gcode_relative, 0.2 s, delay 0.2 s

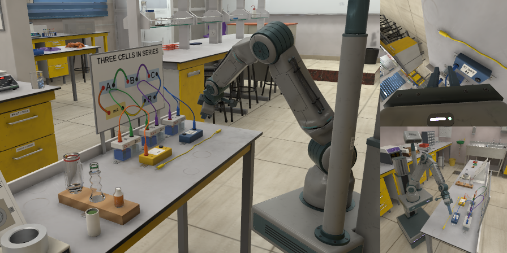R 637 69 106, 69 -22 -69, -48 58 -66, 21. Base. Camera -609 926 530, 81 -51 -30, -54 -84 -2

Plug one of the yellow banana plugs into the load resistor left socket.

G91 G1 X-1.2 Y-6.7 Z-3.0 A-12.7 B7.1 C4.4 S21.0
